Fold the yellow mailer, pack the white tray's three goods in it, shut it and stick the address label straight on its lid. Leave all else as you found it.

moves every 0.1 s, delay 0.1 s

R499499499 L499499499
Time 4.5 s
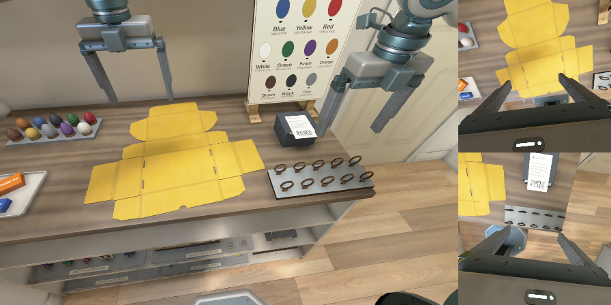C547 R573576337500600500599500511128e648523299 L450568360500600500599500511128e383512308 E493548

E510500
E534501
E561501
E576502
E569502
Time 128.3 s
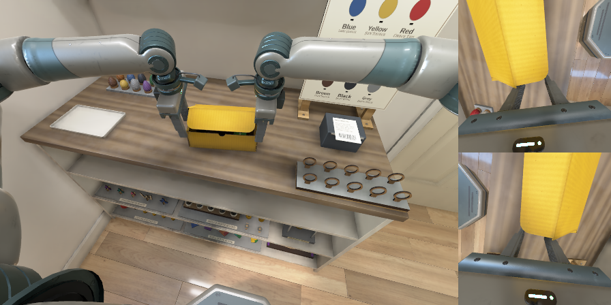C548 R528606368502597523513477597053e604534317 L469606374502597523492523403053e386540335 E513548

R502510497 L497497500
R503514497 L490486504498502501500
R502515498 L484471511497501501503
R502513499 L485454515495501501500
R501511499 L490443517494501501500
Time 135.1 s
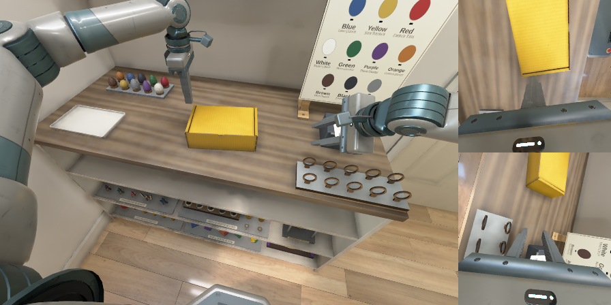C548 R573600357477573564511436576037e659547265 L469598401501600499491499400000e404536345 E513548

R564498484520496509500e534517401
R558504487518496508500
R549511491514497506500
R533522500509498504500
R519528508
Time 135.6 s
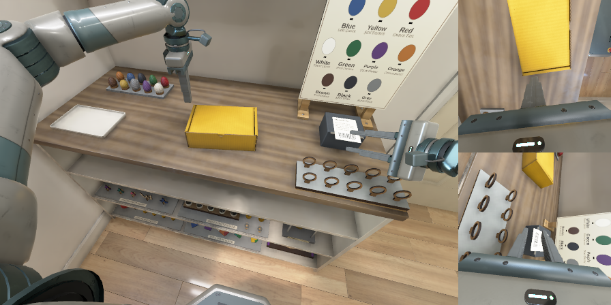C548 R596602353466553577515422560037e668553233 L469598401500600500492500400000e404536346 E513548

R508524509
hold
hold
hold
hold
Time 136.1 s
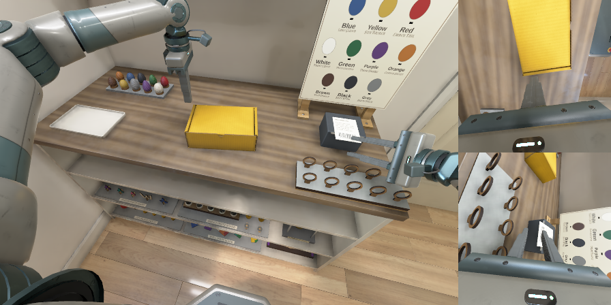C548 R598608355466552578516421559037e668556233 L469598401500600500492500400000e404536345 E513548

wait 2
R499500500
R498499500 L499499499
hold
R498499500
hold
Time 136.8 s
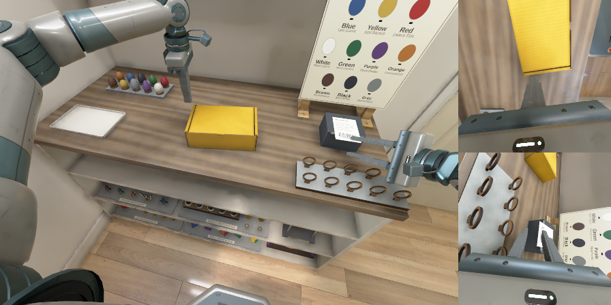C548 R598608355466552578516421559037e668556233 L469598401500600500492500400000e404536345 E513548

hold
hold
R500500508
R500501516
R502501523
R503501524500500500497
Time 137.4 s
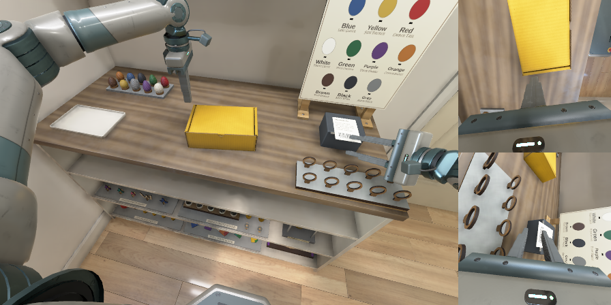C548 R598609358466552578515421559037e668556237 L469598401500600500492500400000e404536345 E513548

R504500521
R503497517500500500495 L499499498
R502491509
R501485504500500500495
R500485502
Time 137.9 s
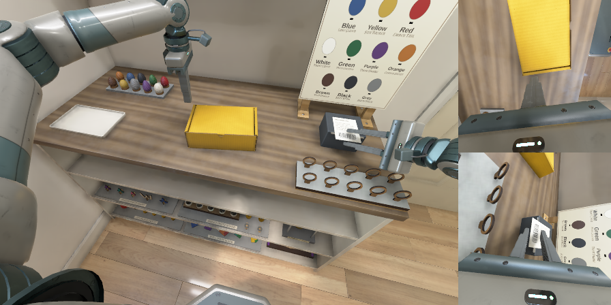C548 R599608365465552578516421560026e667555242 L469598401500600500492500400000e404536345 E513548

R501489503500500500495
R500496502
R500500501500500500495
hold
R499500499500500500495
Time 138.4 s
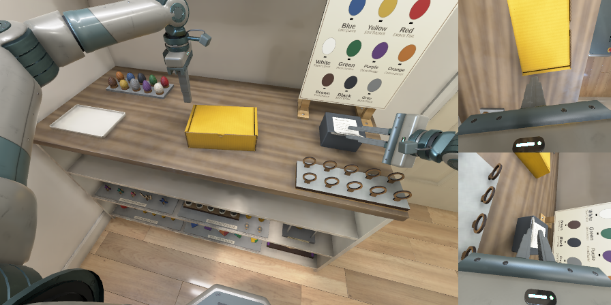C548 R600605367465552578516421560016e667554242 L468598401500600500492500400000e404536345 E513548

R499499499
R499499499501500500497
hold
R500499499500500500497
hold
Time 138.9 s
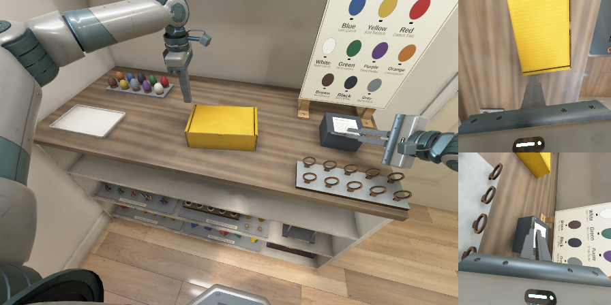C548 R599606366465552578516421560000e667554242 L469598401500600500492500400000e404536345 E513548

hold
hold
R499499499
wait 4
R499499498
hold
hold
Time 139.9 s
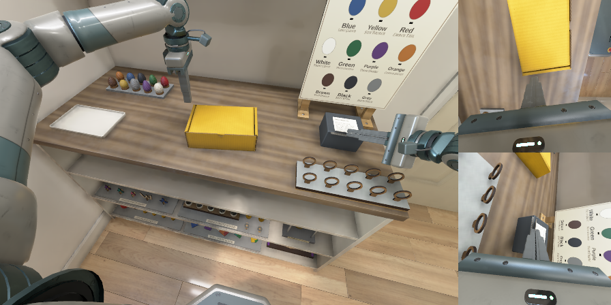C548 R600606366465552578516421560000e667554242 L469598401500600500492500400000e404536345 E513548

R499486500
R499472503
R497454505
R491450506e498477509 Le502501501
R477458507501499500500e495483519
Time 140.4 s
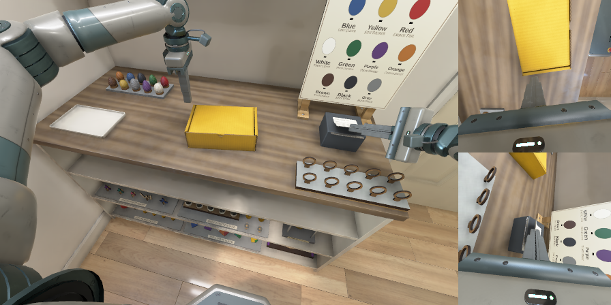C548 R599597368465552578516421560000e667549243 L468598401500600500492500400000e404536345 E513548

R461471508502498499500e492491529
R446485509503498499500e489502539
R438493510504497499500
R434497510504497500500
R433497511504497500500
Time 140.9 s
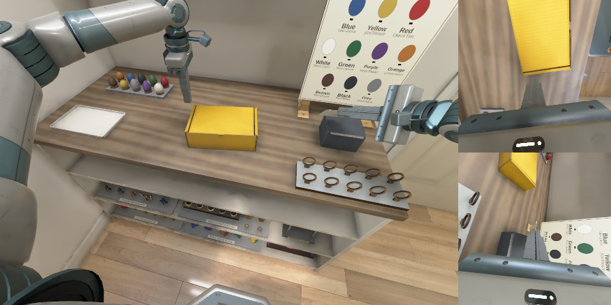C548 R582588372464550578513419558000e662549257 L469598401500600500492500400000e404536345 E513548

R433498510504497500500
R433499510504497500500
R433499510504497500500
R433499509503497500500e465513552
R433498509503497499500
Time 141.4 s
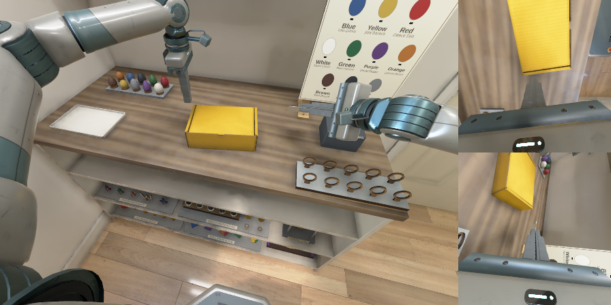C548 R554587377460546579510417554000e651556279 L469598401500600500492500400000e404536345 E513548

R433498510504497499500
R433498510504496499500 L500499499
R434499510504496500500
R434498510504497500500
R434499509504497500500e450510540
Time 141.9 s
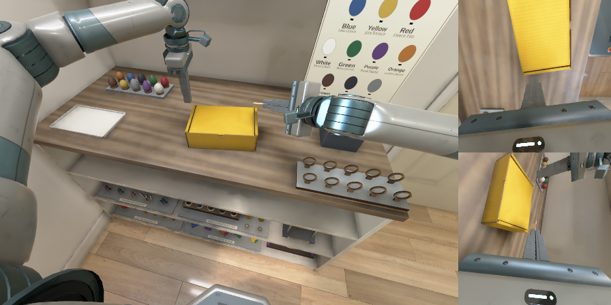C548 R527587381457543579507414551000e633561298 L469598401500600500492500400000e404536345 E513548

R434498509504497500500e447507538
R437500508503497499500e450508533
R449506506e457512525
R463511504502498500500e467515516
R480511501e481511508
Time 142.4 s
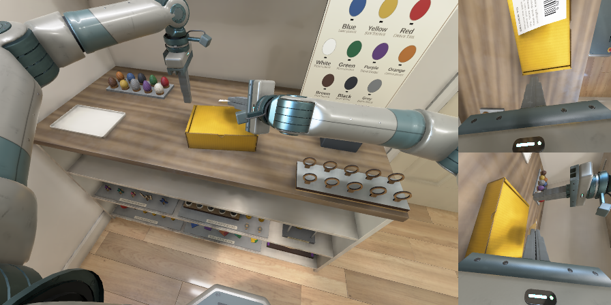C548 R502589385454541579504412547000e614565311 L469599401500600500492500400000e404536345 E513548

R491505500e491508503
R498501499
R500499499500500500500
hold
hold
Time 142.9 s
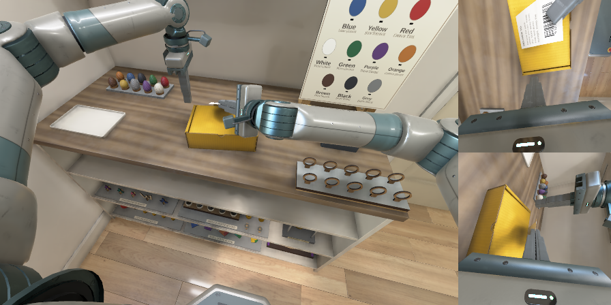C548 R498591386454540579504412547000e612566312 L469598401500600500492500400000e404536345 E513548

R502505497
R503511495
R503518491
R501520489
R500522487
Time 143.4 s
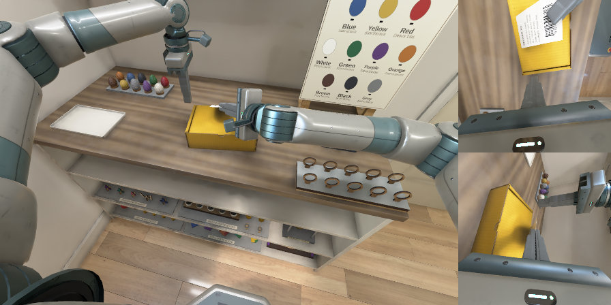C548 R499595384454540579504412547000e613571311 L469598401500600500492500400000e404536345 E513548

R499522487
R500520489
R500517491
R501512493
R500508495
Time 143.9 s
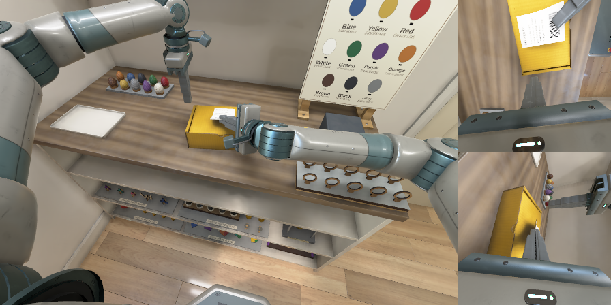C548 R498603380454540579504412547000e613578309 L469598401500600500492500400000e404536345 E513548

hold
R500501498
hold
hold
hold
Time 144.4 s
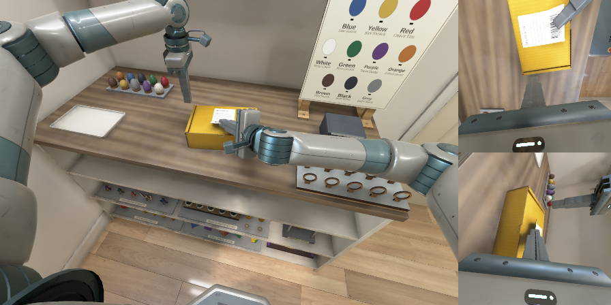C548 R498605380454540579504412547000e613579308 L469599401500600500492500400000e404536345 E513548

hold
R502499498
hold
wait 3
L516500498
L532501498
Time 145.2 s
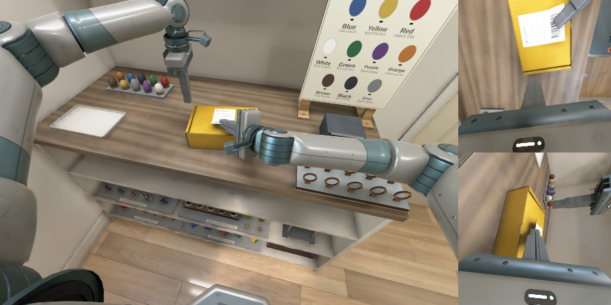C548 R499605379454540579504412547000e613579308 L469599401500600500492500400000e405536345 E513548

L550503497
L558504497e547499516
L560505496
L557507496
L544515497
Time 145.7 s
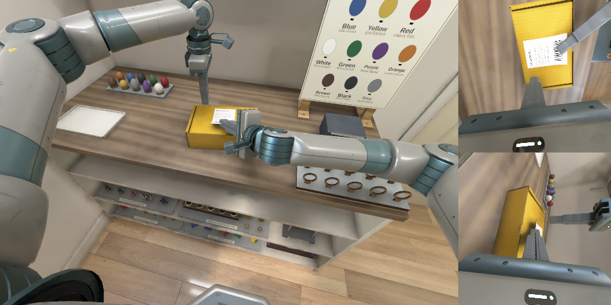C548 R499605379454540579504412547000e613579308 L489600400500600500492500400000e421536350 E513548

L529524498
L514526498
L506523498
L501514499
R500498499500500500514
